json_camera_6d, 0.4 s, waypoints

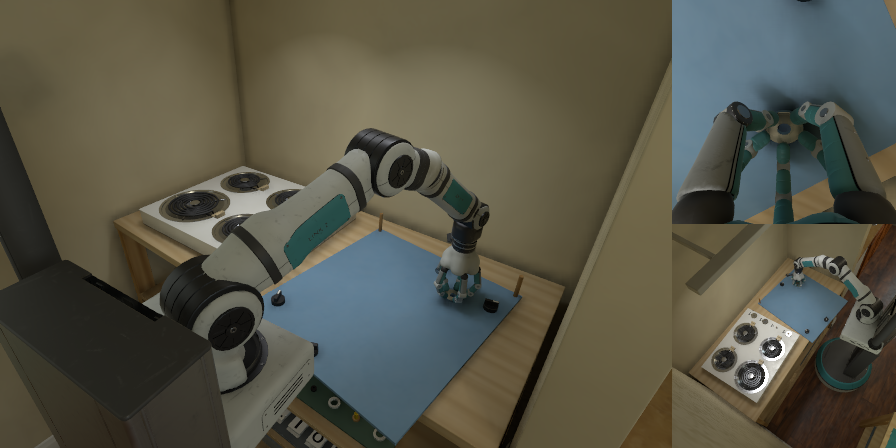R 328 189 1124, -2 86 51, 61 42 -68, 35, tips 0 -24 145, 25 -8 145, 16 22 145, -16 21 145, -25 -8 146. Base. Camera 761, 2 -86 -51
{"arm": {"position": [0.328, 0.189, 1.124], "rotation": [0.793, -0.296, 0.532, 0.608, 0.415, -0.676], "gripper": 0.035, "thumb": [0.000, -0.024, 0.145], "index": [0.025, -0.008, 0.145], "middle": [0.016, 0.022, 0.145], "ring": [-0.016, 0.021, 0.145], "little": [-0.025, -0.008, 0.146]}, "base": [0.000, 0.000, 0.000]}

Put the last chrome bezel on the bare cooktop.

{"arm": {"position": [0.271, 0.139, 1.126], "rotation": [0.793, -0.297, 0.531, 0.608, 0.416, -0.676], "gripper": 0.020, "thumb": [0.000, -0.013, 0.140], "index": [0.006, -0.002, 0.136], "middle": [0.004, 0.006, 0.135], "ring": [-0.004, 0.005, 0.135], "little": [-0.006, -0.002, 0.136]}, "base": [0.000, 0.000, 0.000]}
